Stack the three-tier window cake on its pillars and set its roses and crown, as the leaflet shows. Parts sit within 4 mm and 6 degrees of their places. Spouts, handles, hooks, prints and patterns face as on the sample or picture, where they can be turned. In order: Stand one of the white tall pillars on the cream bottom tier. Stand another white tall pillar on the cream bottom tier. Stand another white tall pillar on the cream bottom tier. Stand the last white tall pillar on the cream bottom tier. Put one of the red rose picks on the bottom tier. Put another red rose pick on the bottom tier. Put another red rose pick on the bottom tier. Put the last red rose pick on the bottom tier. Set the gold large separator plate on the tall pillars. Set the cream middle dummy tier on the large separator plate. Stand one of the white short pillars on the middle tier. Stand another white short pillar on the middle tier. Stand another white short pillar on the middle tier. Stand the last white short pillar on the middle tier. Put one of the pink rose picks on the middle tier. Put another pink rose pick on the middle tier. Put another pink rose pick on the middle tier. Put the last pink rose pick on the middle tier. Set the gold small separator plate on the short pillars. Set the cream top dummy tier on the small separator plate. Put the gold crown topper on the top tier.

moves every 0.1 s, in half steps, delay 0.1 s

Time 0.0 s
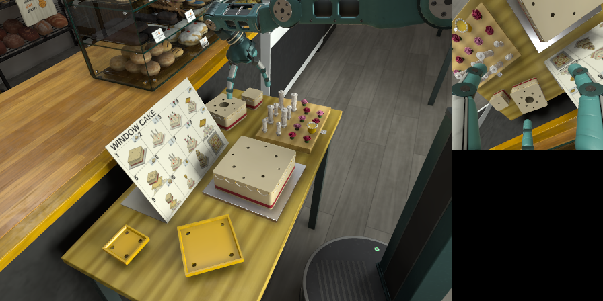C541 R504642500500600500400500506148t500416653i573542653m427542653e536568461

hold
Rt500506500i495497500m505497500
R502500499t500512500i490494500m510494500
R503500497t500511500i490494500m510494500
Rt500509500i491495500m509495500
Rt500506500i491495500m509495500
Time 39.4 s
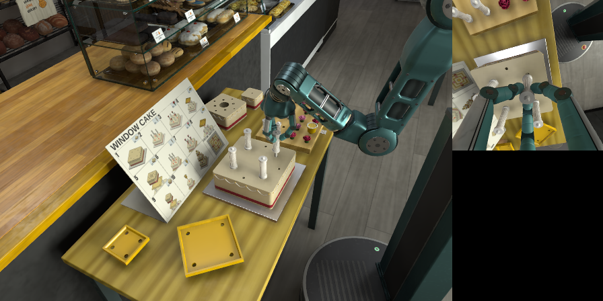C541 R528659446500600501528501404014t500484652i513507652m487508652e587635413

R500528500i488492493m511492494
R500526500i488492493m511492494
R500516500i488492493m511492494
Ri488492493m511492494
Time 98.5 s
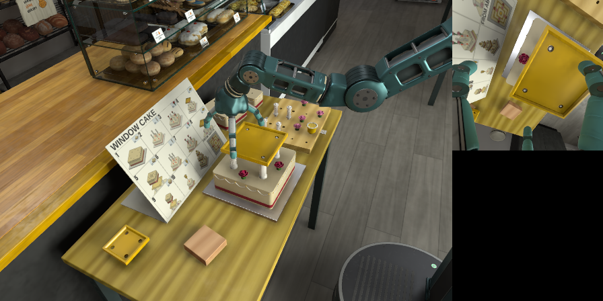C541 R503651448500600500582500443148t500404645i583548645m417548645e580605422

R494502497 B482501472
B491501486
R494502498 B503501494
B516500491
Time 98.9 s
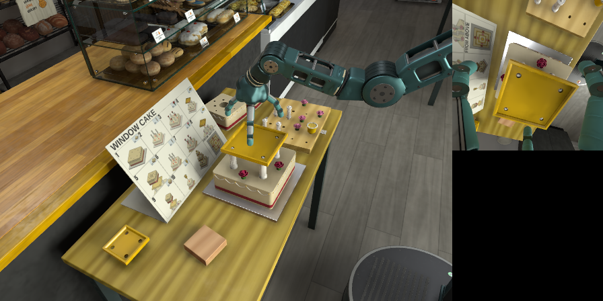C541 R510651453500600500579500439148t500404645i583548645m417548645e585605424

B530500481
B542499471
R495506509 B552499465
B560498460
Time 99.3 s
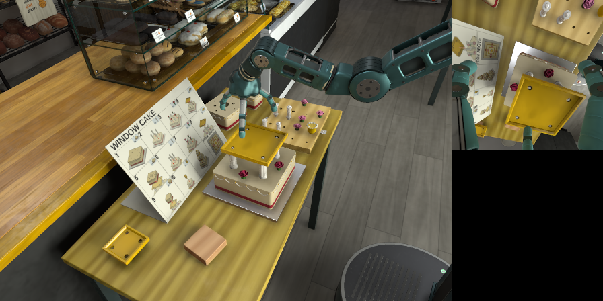C541 R502651469500600500575500434148t500404645i583548645m417548645e574605438

B564498458
B565498457
B563498459
B559498461
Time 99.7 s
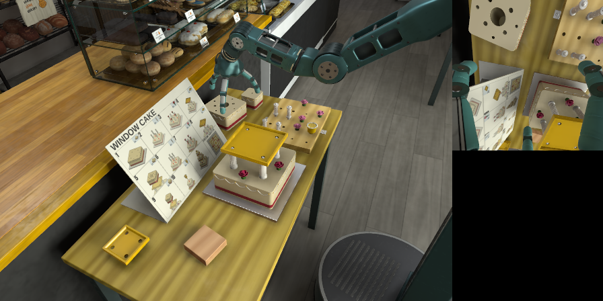C541 R489651508500600500566500425148t500404645i583548645m417548645e559605465

B551498466
B540499473
R504496496 B528499482
R504494491 B515499491
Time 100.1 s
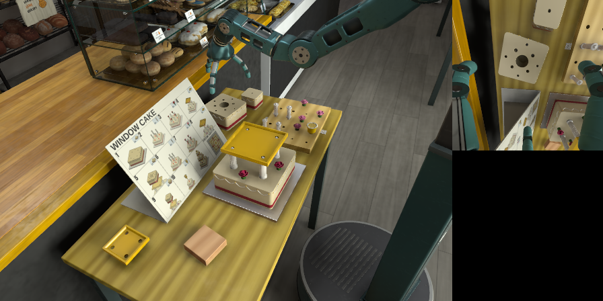C541 R485652532500600499560499420148t500404645i583548645m417548645e551605484

R504494491
hold
hold
hold
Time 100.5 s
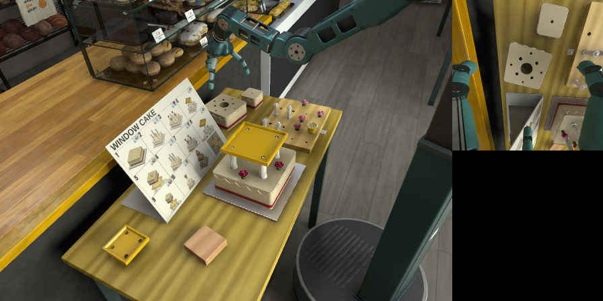C541 R485651534500600500559500419148t500404645i583548645m417548645e550605485

hold
hold
hold
hold
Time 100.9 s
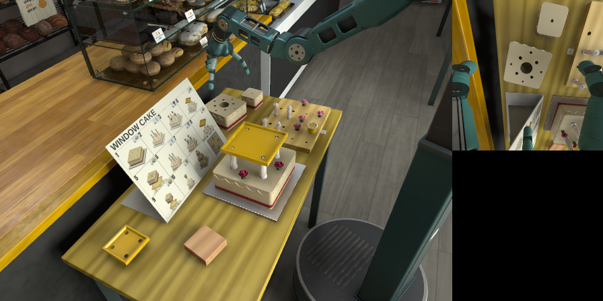C541 R485651534500600500559500420148t500404645i583548645m417548645e550605485

R501500498 B500500500
R500512500e500512500
R499528502e500528500
R500540500e500542500
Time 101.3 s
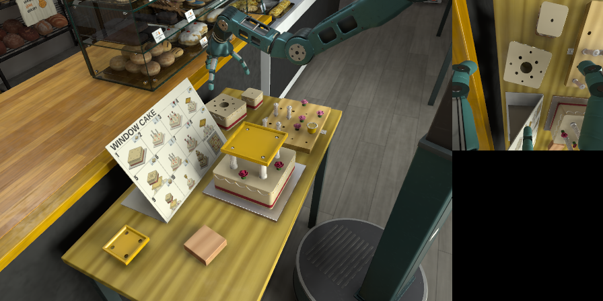C541 R485653534500600500560500420148t500404645i583548645m417548645e550608484

R500538500e500540500
R500526500e500528500
hold
hold
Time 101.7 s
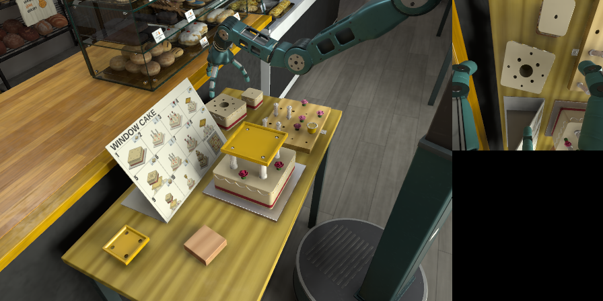C541 R485660534500600500560500420148t500404645i583548645m417548645e550614485

hold
hold
R502514501
R503530503
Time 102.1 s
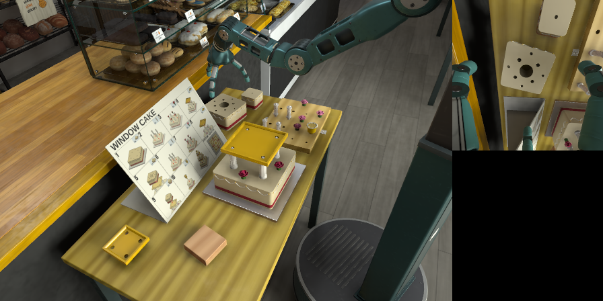C541 R485660534500600500560500420148t500404645i583548645m417548645e550614485

R506554505
R507570508500502500500
R507572508
R506560507
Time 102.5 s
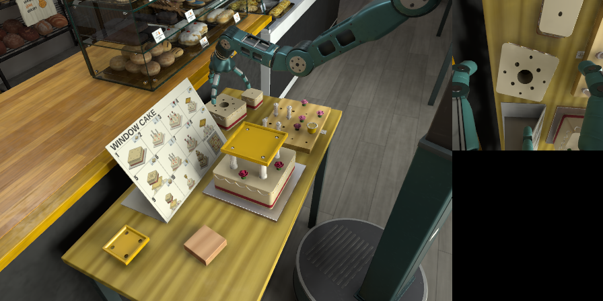C541 R486671535500600500559500419148t500404645i583548645m417548645e551615485

R505544504
R503526503
R502512501
hold
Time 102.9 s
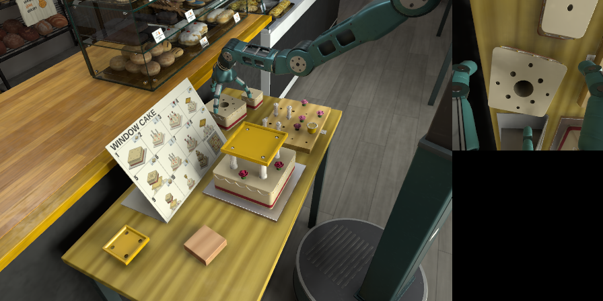C541 R487680536500600500559500419148t500404645i583548645m417548645e552615485

R500500500
hold
hold
R501490498
R503486497
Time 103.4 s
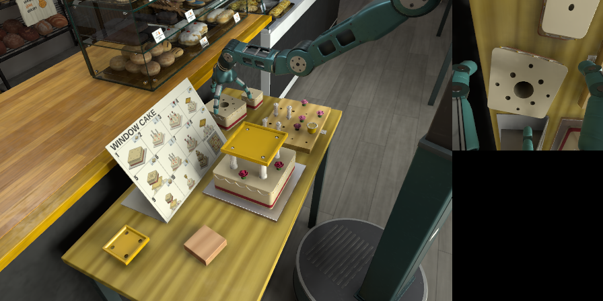C541 R487679536500600500559500419148t500404645i583548645m417548645e552615485

R503504497500502500500
R503530499
R500540500
R498538499
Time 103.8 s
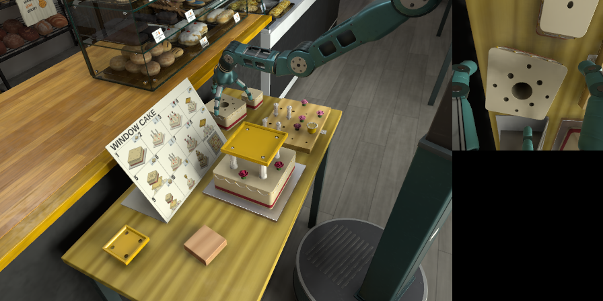C541 R487684536500600500558500419148t500404645i583548645m417548645e552615485

R498528499
R500518500
R500508500
hold
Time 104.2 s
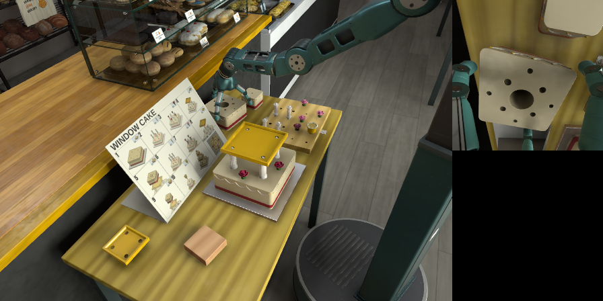C541 R487688535500600500558500419148t500404645i583548645m417548645e551614486

hold
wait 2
Rt500507505i495497504m504498503
hold
Rt500506504i495497504
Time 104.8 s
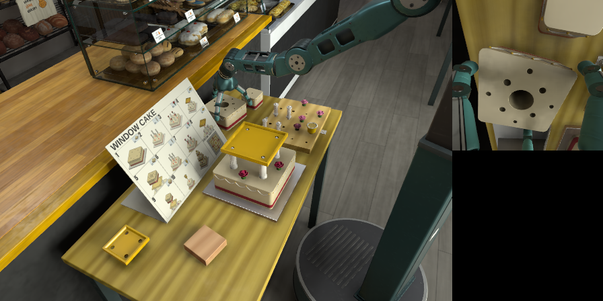C541 R487688535500600500558500419148t500409649i580546648m419547647e551614485

Rt500504502i494497504m504498503
Rt500503501i494497503
Rt500501500i494496503m504498503
Rt500497498i498499501m504498503
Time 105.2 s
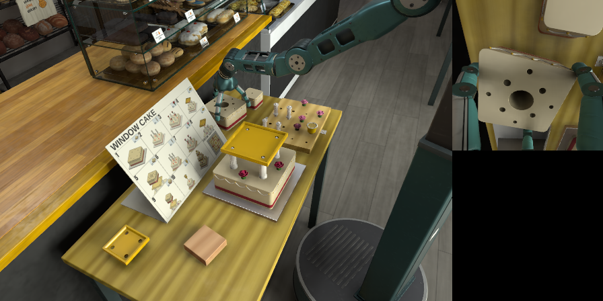C541 R487687535500600500558500419148t500411650i575544651m423544650e551614485

Rt500501500i495497502m504498502
Rt500510503i486492505m512493504
Rt500517505i476486507m522487506
Rt500518505i474485507m524486507
hold
Rt500516505
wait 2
R500498500
R500488500e499486502
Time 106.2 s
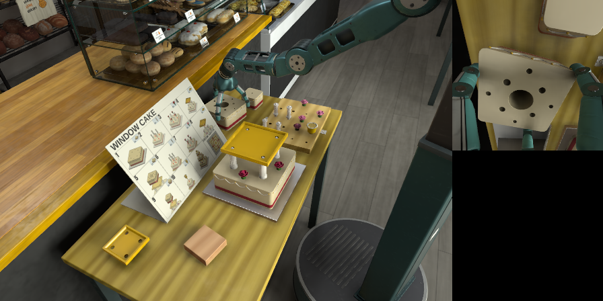C541 R487687535500600500558500419148t500413651i574543651m426543651e551614485

R500472500e497468501
R499454502e500456500
R500442500e503460499
R500444500e503462497
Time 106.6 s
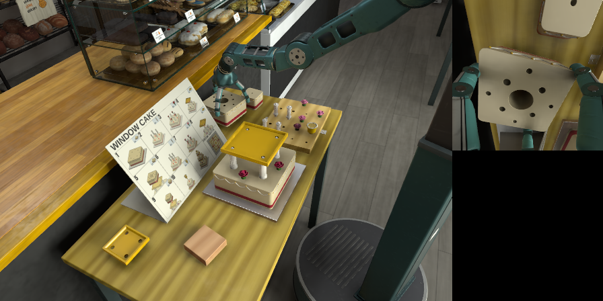C541 R487679536500600500558500419148t500413651i574543651m426543651e551607485

R500454500e501460498
R500460500e500458500
R500458500e500458500
R500456500e500458500
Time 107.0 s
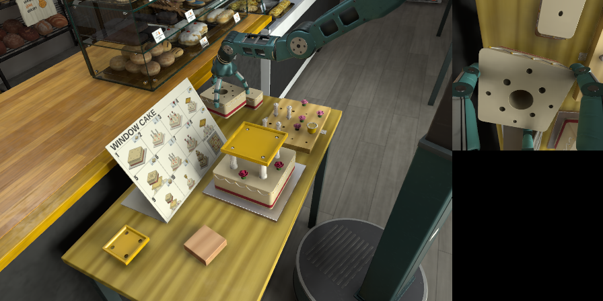C541 R487670536500600500558500419148t500413651i574543651m426543651e551599485

R502456501e500458500
R502456501e500458500
R500456500e500458500
R500462500e500458500
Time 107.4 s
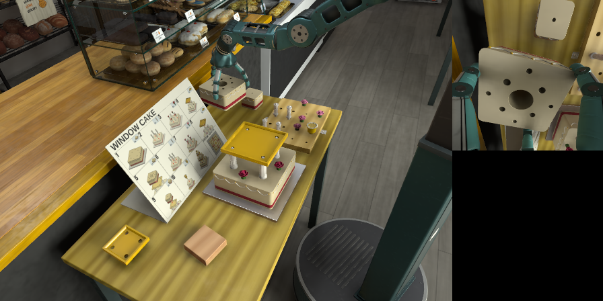C541 R487661536500600500558500419148t500413651i574543651m426543651e551590485

R500472500e497456501
Re497472501
hold
hold
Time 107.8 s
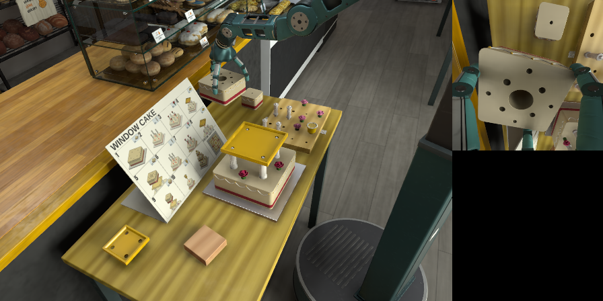C541 R487658536500600500558500419148t500413651i574543651m426543651e551584486

hold
hold
R501482498
R501464494500498500500t501515505i475485507m523488507
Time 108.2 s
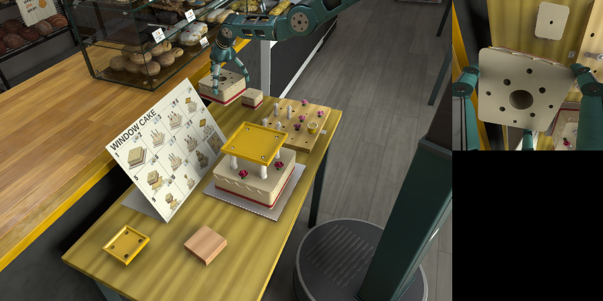C541 R487657536500600500558500419148t500413651i574543651m426543651e551585485

R506438478500496500500i475485507m523488507
R513422458500494500500i475485507m523488507
R520422432500494500500t501515504i475485507m523488506
R526436411500494500500t501515504i475485507m523488506
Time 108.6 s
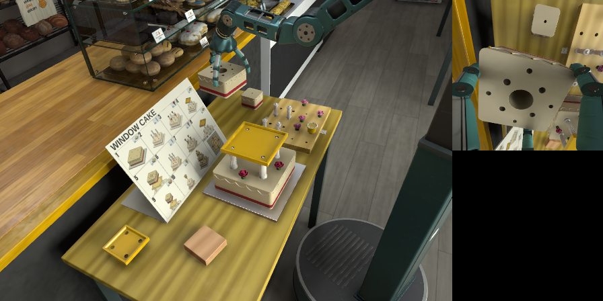C541 R489643528500600500561501421148t500413651i574543651m426543651e556593479

R528456396t501515504i475485507m523488506
R531470391499494497500t501515504i475485507m523488506
R532482389499494497500i475485507m523488507
R532490389498494499500i475485507m523488507
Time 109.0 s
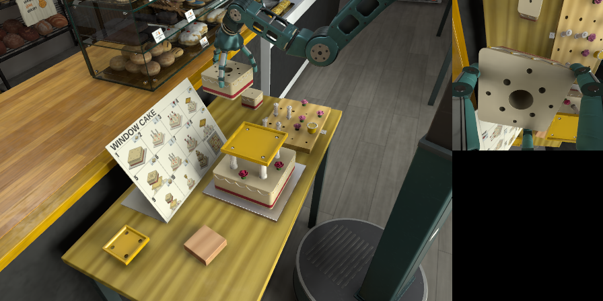C541 R496636506500600501564501423148t500414650i574543651m426543651e563602467

R532498387498494499500i475484507m523488507
R532502387t501515505i475484507m524488507
R532506387501496498500t501515505i475484507m524488507
R531510386500494500500t501515504i475484507m524488506
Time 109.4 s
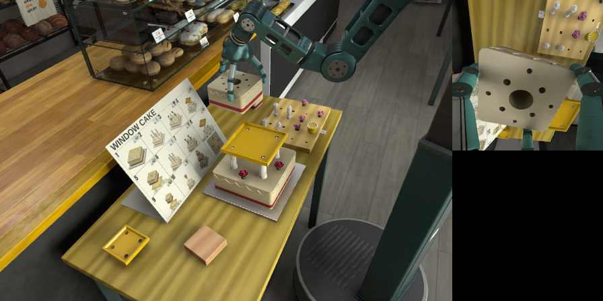C541 R503636479500600501567501426148t500413650i574543651m426543651e572608456

R532512389498494499500t501515504i475484507m524488506
R532514389498494499500t501515504i475484507m524488506
R530514393498494499500t501515504i475484507m523489506
R528514396498494499500t501515505i475484507m523489507
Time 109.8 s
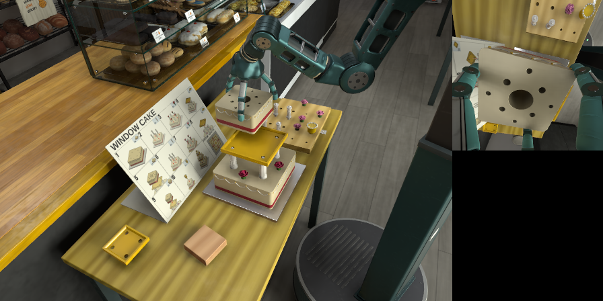C541 R509639459500600501570501428148t500413650i574543651m426543651e580611448

R526512411t501515505i475484507m524489507
R521510426498496499500t501515505i475484507m524489507
R514506451t501515504i475484507m524489506
R509502471t501515504i475484507m524489506
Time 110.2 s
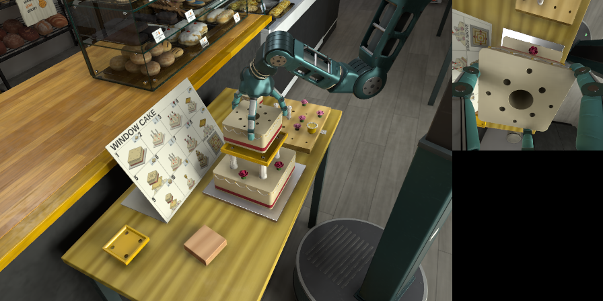C541 R513641443500600500572500430148t500413650i574543651m426543651e584612444

R503500488t501515504i475484507m524489506
Rt501515504i475484507m524489506
Rt501515504i475484507m524489506
Rt501515504i475484507m524489506
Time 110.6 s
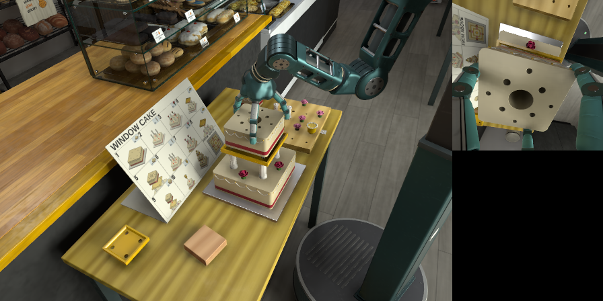C541 R514641442500600500572500430148t500413650i574543651m426543651e584612443

Rt501515505i475484507m524489507
Rt501515505i475484507m524489507
Rt501515505i475484507m524489507
Rt501515504i475484507m524489506
R500500500t501515504i475484507m524489506
R501506498t501515504i475484507m524489506
R501512498t501514504i475484507m524489506
R501514498501500503500t501514504i475484507m524489506
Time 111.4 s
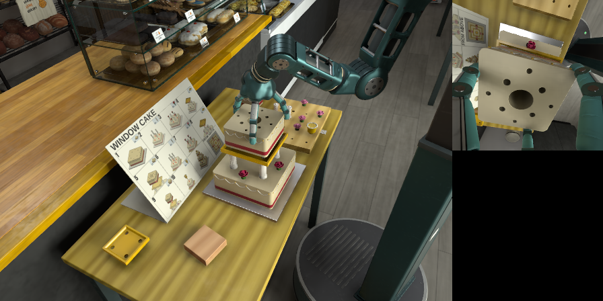C541 R514643442500600500572500430148t500413650i574543651m426543651e584612444

R502516501t501514504i475484507m524489506
R502514501500500500500t501515504i475484507m524489506
R500510500t501515505i475483507m524489507
Rt501514505i475483507m524489507
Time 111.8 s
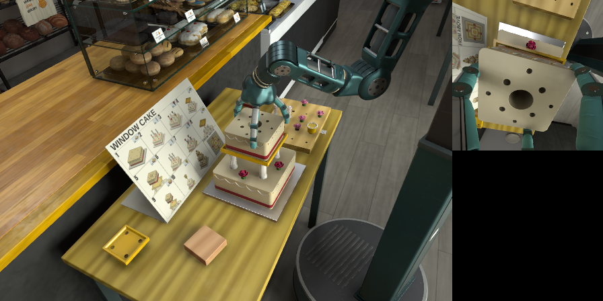C541 R514645442500600500572500431148t500413650i574543651m426543651e586613444

R500502500t501514504i475483507m524489506
Rt502515504i475483507m524489506
Rt502515504i475483507m524489506
Rt502514504i475483507m524490506
Rt502514505i475483507m524490507
Rt502514505i475483507m524490507
Rt502514505i475483507m524490507
Rt501511503i481487506m518492505
Rt500504501i494496503m506497502
Rt500499500i501500500m499500500
hold
Rt500498500i501500500m499501501
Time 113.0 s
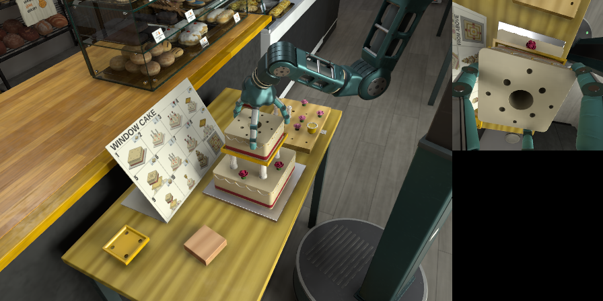C541 R514646441500600500572500430148t500410649i577545650m422545650e586613444

Rt500498499i501500500m499501500
R500498500t500497498i503502498m497502498
R500478500t500499499i502501499m499501499
R500456500t500506503i496497502m505497502
R502446505500502500500t500513504i490494503m511494503
R505448509500506500500t500513503i488493503m511493503
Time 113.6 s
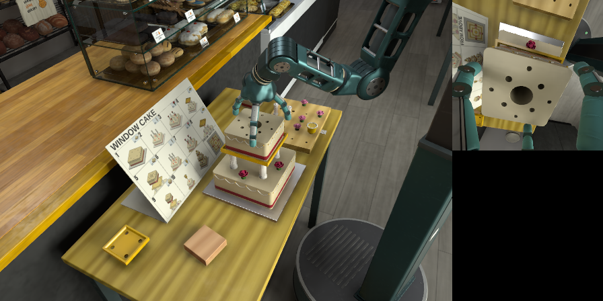C541 R514638442500600500572500430148t500414651i575543651m426543651e583612443

R509456519500506500500
R513464530500506500500t500502500i491495500m508495500
R519478544500506500500i489494500m511494500
R525490556500508500500t500502500i490494500m511494500
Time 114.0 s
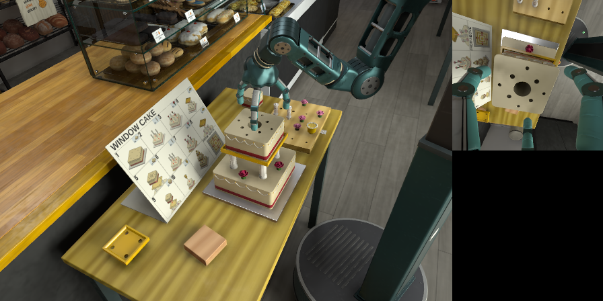C541 R516631448499600500568501427131t500422652i562536652m438536652e582612444

R529502562501508498500t500508500i490494500m511494500
R530510564501510498500t500511500i489494500m511493500
R530518564500510500500t500511500i489494500m511494500
R528522564500508500500t500510500i489494500m511494500
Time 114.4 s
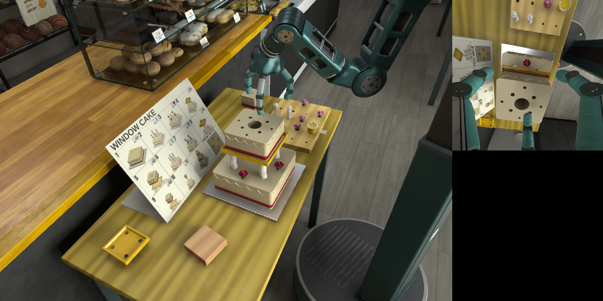C541 R522632459500600500564500423107t500431652i551529652m449529652e587613448

R528526564500508500500t500509500i489494500m511494500
R529528562502508501500t500509500i490494500m511494500
R529530562502510501500t500509500i490494500m510494500
R529532562503510499500t500510500i490494500m510494500
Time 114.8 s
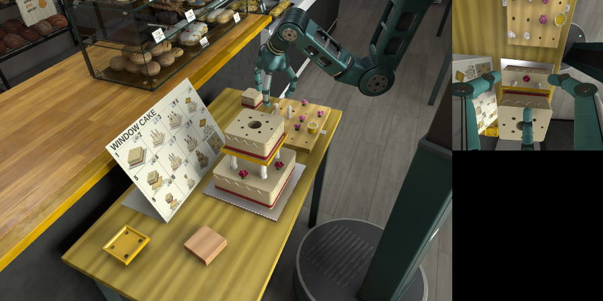C541 R528637472499600500559500419081t500443652i539522652m462522652e595615451

R527534561501510498500t500510500i490494500m510494500
R525534560500508500500t500512500i490494500m510494500
R526534558500508500500t500512500i490494500m510494500
R528534559502508501500t500512500i491495500m509495500
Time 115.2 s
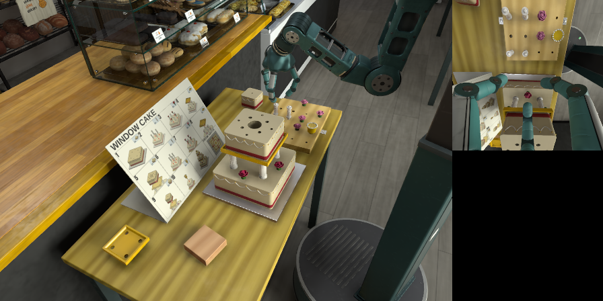C541 R533645485500600499554500416054t500456652i527516653m473515652e600615451

R528534559502510501500t500512500i495497500m504498500
R527536556502510501500t500512500i496498500m503498500
R525538556502508501500t500512500
R524540557501508498500t500502499i494497498m505497498
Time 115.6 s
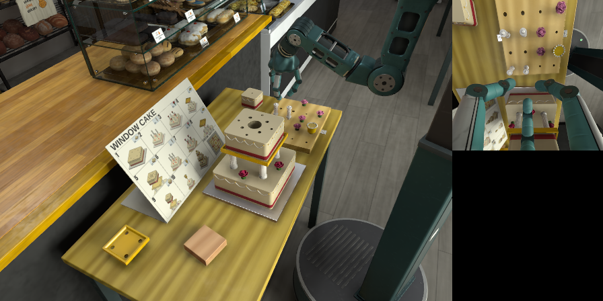C541 R539652497499600500548500412034t500471652i520512653m479512652e602615451

R524540557500510500500t500507497i487493494m513492494
R525542556502510501500t500503500i501500500m500500501
R524544553502508501500t500506499i497498499m503498499
R523546550503508499500t500509497i493496496m507496496
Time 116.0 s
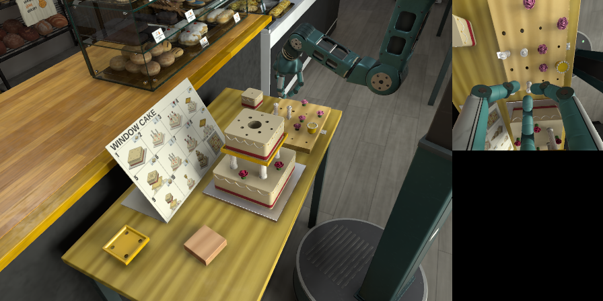C541 R544661509500600500542500409020t500478651i514508650m486508650e602615452

R521550545501508498500t500498501i504502501m496502501
R516552536500508500500t500497502i507504503
R512548527502508501500m491505504
R508546517502506501500
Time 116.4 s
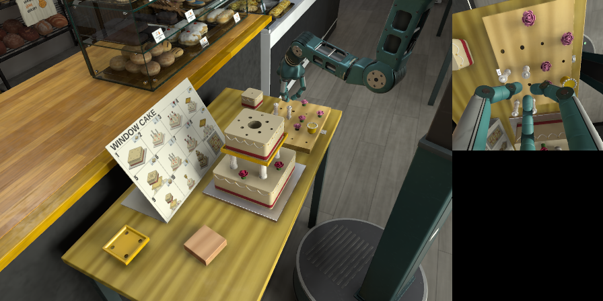C541 R548673519500600500536500407025t500478652i518510652m482510652e600615454

R503550508
R501552503500502500500
R500544500
R500528500
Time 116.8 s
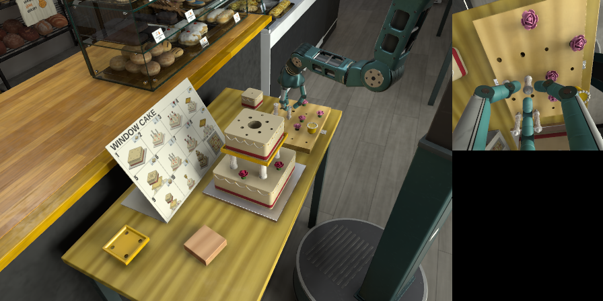C541 R549683520500600500534500406028t500477652i519511653m481511652e599615456

R500514500
hold
hold
hold
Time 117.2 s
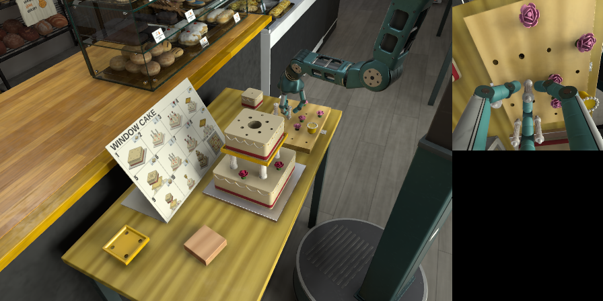C541 R549685520500600500534500406028t500477652i519511653m481511652e599615456

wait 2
R501498498t500503500i497499500m502499500
Rt500505500i496497500m504498500
hold
Rt500505500i495497500m504498500
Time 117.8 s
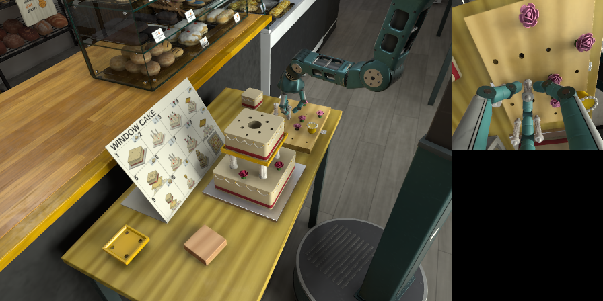C541 R549684519500600500534500406021t500482652i516509653m484509652e599615456

Rt500505500i495497500m504498500
Rt500505500i495497500m504498500
Rt500505500i495497500m504498500
Rt500505500i495497500m504498500
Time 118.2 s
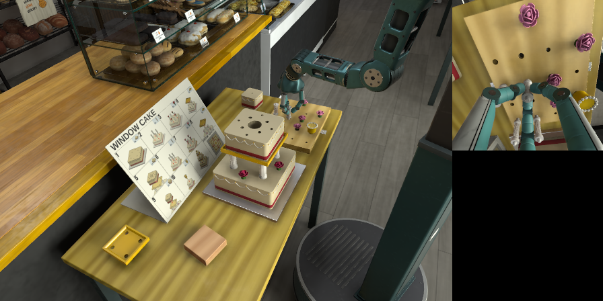C541 R549684519500600500534500406011t500487653i511507653m487508653e599615456

Rt500503498i496497497m504498498
R500502500t500506496i491495494m509495495
Rt500510494i486492490m514492491
hold
